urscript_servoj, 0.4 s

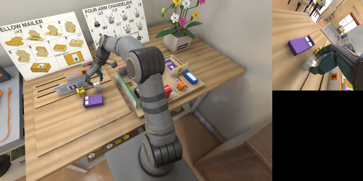R joints 12 34 14 82 31 68 -104, 511 93 78, 0 0 -100, -2 100 0, 39, tips 13 14 104, 18 66 106, 4 65 105. Torso joints 450. Base. Camera 5 124 613, 53 -28 -80, -48 -88 0
servoj([0.2047, 0.5936, 0.2476, 1.4398, 0.5484, 1.1948, -1.8178])
rq_move(131)
set_thumb([0.013, 0.014, 0.104])
set_index([0.018, 0.066, 0.106])
set_middle([0.004, 0.065, 0.105])
set_torso([0.450])
set_base([0.000, 0.000, 0.0000])

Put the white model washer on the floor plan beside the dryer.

servoj([0.2062, 0.6304, 0.2515, 1.4745, 0.5533, 1.1343, -1.8562])
rq_move(143)
set_thumb([0.013, 0.017, 0.104])
set_index([0.018, 0.062, 0.106])
set_middle([0.004, 0.062, 0.105])
